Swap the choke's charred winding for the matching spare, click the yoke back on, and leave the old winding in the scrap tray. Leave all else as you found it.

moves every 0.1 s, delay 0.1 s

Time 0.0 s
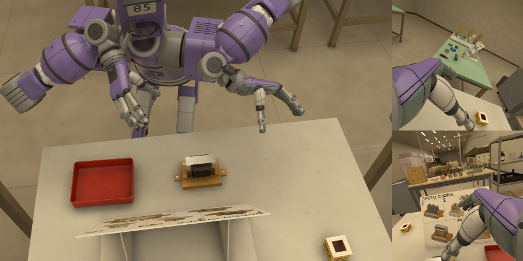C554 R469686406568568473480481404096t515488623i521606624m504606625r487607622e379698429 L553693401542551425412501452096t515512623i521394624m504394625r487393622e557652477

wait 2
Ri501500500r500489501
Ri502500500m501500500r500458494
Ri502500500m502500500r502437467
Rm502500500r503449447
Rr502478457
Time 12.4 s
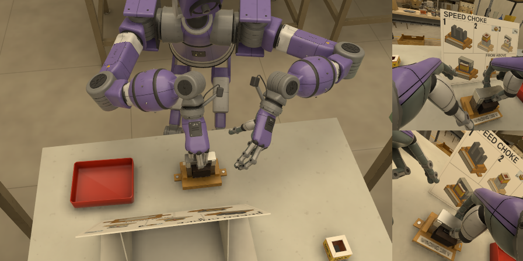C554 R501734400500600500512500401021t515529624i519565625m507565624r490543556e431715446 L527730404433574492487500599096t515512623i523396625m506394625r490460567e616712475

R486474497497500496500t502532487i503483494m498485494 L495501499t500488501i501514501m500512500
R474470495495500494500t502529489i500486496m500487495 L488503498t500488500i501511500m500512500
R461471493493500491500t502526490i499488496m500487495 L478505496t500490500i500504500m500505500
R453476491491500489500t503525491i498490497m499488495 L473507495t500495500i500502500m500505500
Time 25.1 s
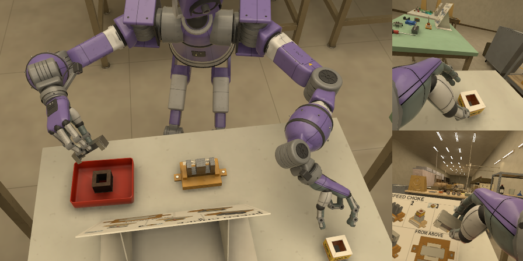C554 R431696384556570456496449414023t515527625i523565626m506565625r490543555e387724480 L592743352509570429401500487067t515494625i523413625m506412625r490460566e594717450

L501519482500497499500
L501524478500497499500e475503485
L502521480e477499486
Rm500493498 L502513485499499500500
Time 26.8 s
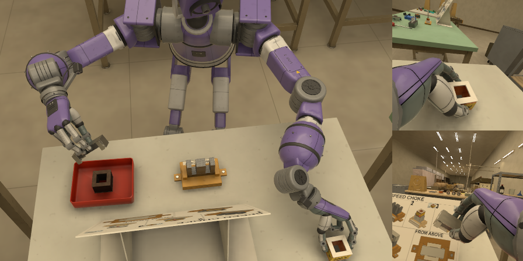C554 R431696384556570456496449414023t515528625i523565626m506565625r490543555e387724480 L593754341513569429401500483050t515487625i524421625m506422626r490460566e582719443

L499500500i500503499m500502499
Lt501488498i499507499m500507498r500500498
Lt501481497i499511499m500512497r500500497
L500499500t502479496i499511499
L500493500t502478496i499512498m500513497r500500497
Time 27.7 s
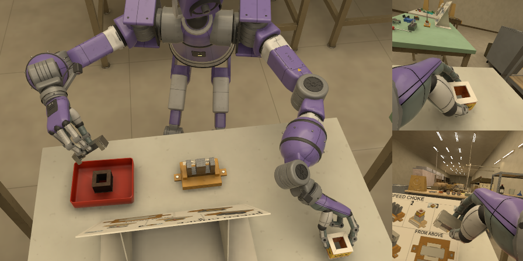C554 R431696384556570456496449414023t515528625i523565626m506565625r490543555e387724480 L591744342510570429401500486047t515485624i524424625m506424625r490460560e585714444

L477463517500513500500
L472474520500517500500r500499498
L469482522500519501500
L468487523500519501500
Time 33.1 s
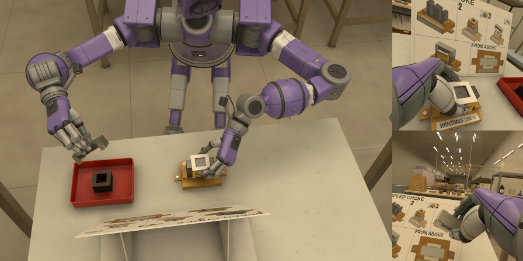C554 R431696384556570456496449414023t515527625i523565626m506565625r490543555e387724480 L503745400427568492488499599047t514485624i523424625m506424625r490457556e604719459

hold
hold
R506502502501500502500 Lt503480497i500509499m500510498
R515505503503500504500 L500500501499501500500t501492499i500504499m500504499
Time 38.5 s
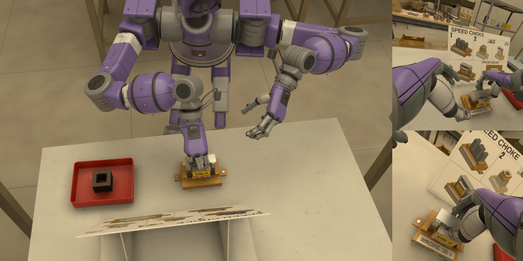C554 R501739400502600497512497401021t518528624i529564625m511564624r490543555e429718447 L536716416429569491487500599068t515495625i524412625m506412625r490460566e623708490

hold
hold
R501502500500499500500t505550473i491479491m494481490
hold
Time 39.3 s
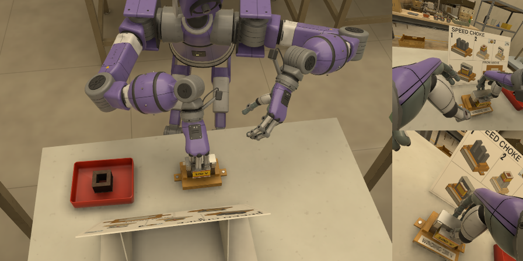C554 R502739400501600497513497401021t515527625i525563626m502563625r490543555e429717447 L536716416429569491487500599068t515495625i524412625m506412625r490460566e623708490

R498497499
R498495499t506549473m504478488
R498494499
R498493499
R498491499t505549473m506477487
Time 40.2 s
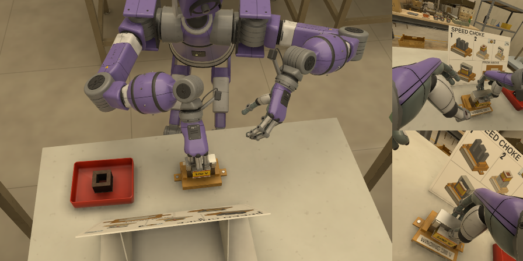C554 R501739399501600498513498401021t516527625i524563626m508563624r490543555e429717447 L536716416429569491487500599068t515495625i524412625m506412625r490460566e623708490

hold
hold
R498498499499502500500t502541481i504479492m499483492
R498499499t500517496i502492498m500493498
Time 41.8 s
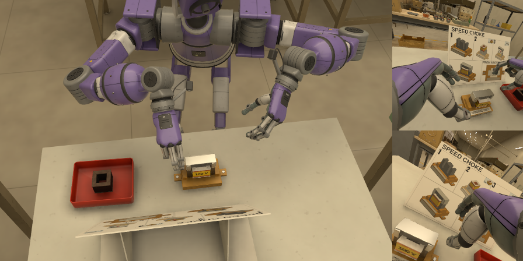C554 R480725391518593468509466406055t515512624i523582626m507581625r490540565e406720458 L536716416429569491487500599068t515495625i524412625m506412625r490460566e623708490

R460499487484500491500
R460500488484500491500t500501500
R462500488485500491500
R466500489486500492500
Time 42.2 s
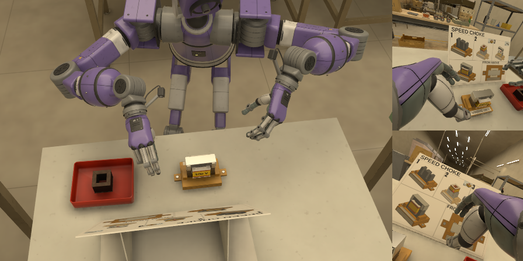C554 R466724386528582450504447415054t515512624i523581626m507581625r490540566e393728473 L536716416429569491487500599068t515495625i524412625m506412625r490460566e623708490

R475500491490500494500
R484501494494500496500
R492500497
R497501499499500499500
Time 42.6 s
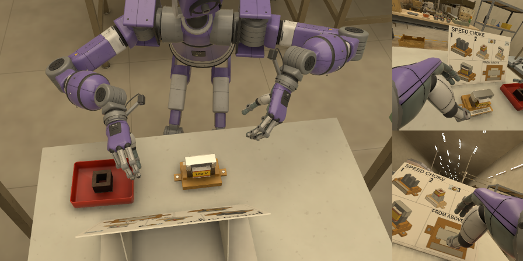C554 R457724382534573440500437423054t515512624i523581626m507581625r490540566e389731479 L536716416429569491487500599068t515495625i524412625m506412625r490460566e623708490

hold
hold
hold
hold
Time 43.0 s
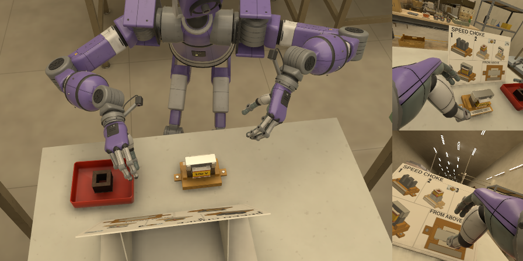C554 R456724382535572440500436423054t515512624i523581626m507581625r490540566e389731480 L536716416429569491487500599068t515495625i524412625m506412625r490460566e623708490

hold
hold
hold
hold
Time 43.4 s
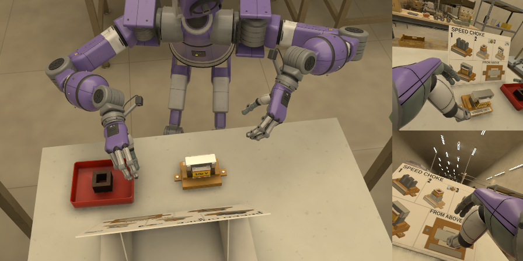C554 R456724382535572440500436423054t515512624i523581626m507581625r490540566e389731479 L536716416429569491487500599068t515495625i524412625m506412625r490460566e623708490

hold
hold
hold
hold
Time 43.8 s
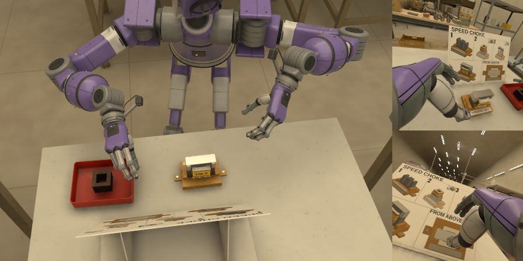C554 R457724382535572440500436423054t515512624i523581626m507581625r490540566e389731479 L536716416429569491487500599068t515495625i524412625m506412625r490460566e623708490

done
